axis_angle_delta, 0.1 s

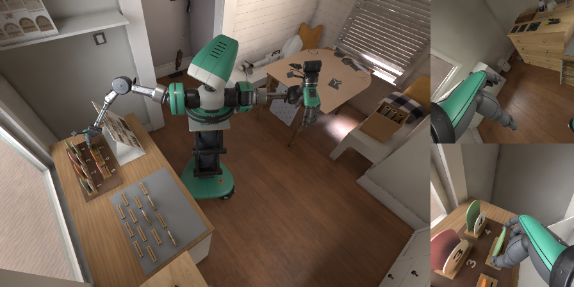R 41 -832 119, 17 -31 -93, -87 -49 0, 49, tips 15 3 124, 15 90 125, 6 44 66, -10 42 59, -22 41 53. L 343 392 591, 0 0 -100, -100 0 0, 96, tips 15 12 123, 21 -106 124, 4 -106 125, -13 -107 122, -28 -104 102. Base. Camera 995 -158 1268, -60 13 -79, 13 99 6

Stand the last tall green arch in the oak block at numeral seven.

right position: 0.1 -0.1 -0.2; rotation: 1.00 0.04 0.00 0.7; gripper: 3.4; thumb: 0.0 0.8 0.0; index: 0.0 -0.7 0.0; middle: 0.0 0.0 0.0; ring: 0.0 0.0 0.0; little: 0.0 0.0 0.0
left position: 0.0 0.0 0.0
base: 0.0 0.0 0.0
